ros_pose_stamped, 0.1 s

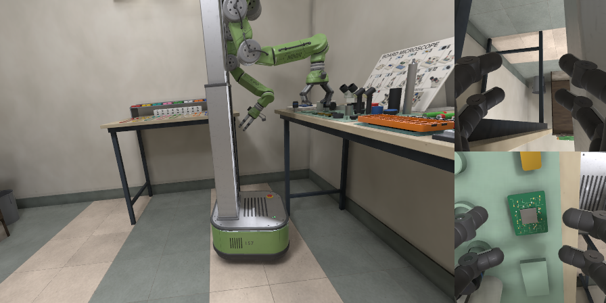R 352 -157 869, -1 1 -100, -100 -6 0, 63, tips 18 -44 146, 18 34 135, -18 33 135, -18 -33 133. L -10 203 733, -67 7 -74, -10 -99 0, 49, tips 18 33 147, 18 -33 146, -18 -33 146, -18 33 146. Base. Camera 42 -1210 943, -12 96 -26, 99 10 -8
right_pose: {position: {x: 0.3521, y: -0.1573, z: 0.8693}, orientation: {x: -0.727, y: 0.686, z: 0.004, w: 0.001}}
right_gripper: {position: 0.0628}
right_thumb: {thumb_x: 0.0183, thumb_y: -0.0444, thumb_z: 0.1455}
right_index: {index_x: 0.0184, index_y: 0.0344, index_z: 0.1354}
right_middle: {middle_x: -0.0184, middle_y: 0.0335, middle_z: 0.1345}
right_ring: {ring_x: -0.0184, ring_y: -0.0326, ring_z: 0.1331}
left_pose: {position: {x: -0.0105, y: 0.2034, z: 0.7331}, orientation: {x: -0.932, y: 0.048, z: 0.358, w: 0.020}}
left_gripper: {position: 0.0494}
left_thumb: {thumb_x: 0.0184, thumb_y: 0.0327, thumb_z: 0.1467}
left_index: {index_x: 0.0184, index_y: -0.0327, index_z: 0.1465}
left_middle: {middle_x: -0.0184, middle_y: -0.0327, middle_z: 0.1465}
left_ring: {ring_x: -0.0184, ring_y: 0.0327, ring_z: 0.1465}
base: {forward: 0.0000, left: 0.0000, turn_left: 0.000}

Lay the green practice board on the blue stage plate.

right_pose: {position: {x: 0.3538, y: -0.1587, z: 0.8521}, orientation: {x: -0.764, y: 0.645, z: -0.001, w: 0.000}}
right_gripper: {position: 0.0525}
right_thumb: {thumb_x: 0.0183, thumb_y: -0.0349, thumb_z: 0.1349}
right_index: {index_x: 0.0184, index_y: 0.0321, index_z: 0.1309}
right_middle: {middle_x: -0.0184, middle_y: 0.0315, middle_z: 0.1306}
right_ring: {ring_x: -0.0184, ring_y: -0.0310, ring_z: 0.1301}
left_pose: {position: {x: -0.0106, y: 0.2035, z: 0.7331}, orientation: {x: -0.932, y: 0.048, z: 0.359, w: 0.020}}
left_gripper: {position: 0.0498}
left_thumb: {thumb_x: 0.0184, thumb_y: 0.0326, thumb_z: 0.1468}
left_index: {index_x: 0.0184, index_y: -0.0335, index_z: 0.1467}
left_middle: {middle_x: -0.0184, middle_y: -0.0335, middle_z: 0.1467}
left_ring: {ring_x: -0.0184, ring_y: 0.0322, ring_z: 0.1467}
